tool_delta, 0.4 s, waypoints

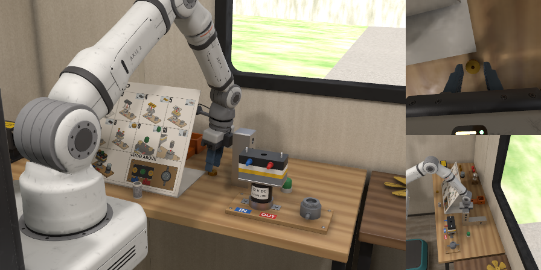R 35 532 1265, -14 99 7, 50 1 86, 36. Base. Camera 566, 0 33 94, 100 -1 0

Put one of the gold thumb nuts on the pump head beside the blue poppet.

R497499515500500500500 B500500500
